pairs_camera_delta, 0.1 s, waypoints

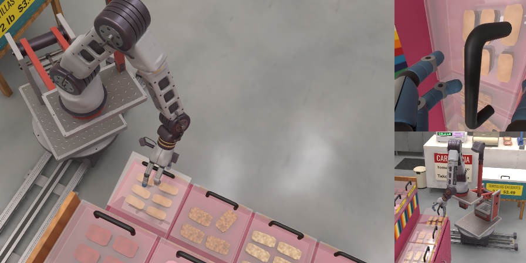R -151 168 1359, -32 82 47, 28 -39 88, 107, tips 19 -29 153, 18 94 136, -18 94 136, -18 -5 136. Base. Camera 2153, 9 -45 -89

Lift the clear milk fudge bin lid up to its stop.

grip=+19 thumb thumb_x=+0 thumb_y=-22 thumb_z=-1 index index_x=+0 index_y=+0 index_z=+1 middle middle_x=+0 middle_y=+0 middle_z=+1 ring ring_x=+0 ring_y=-12 ring_z=+5 | base forward=+0 left=+1 turn_left=+0.0
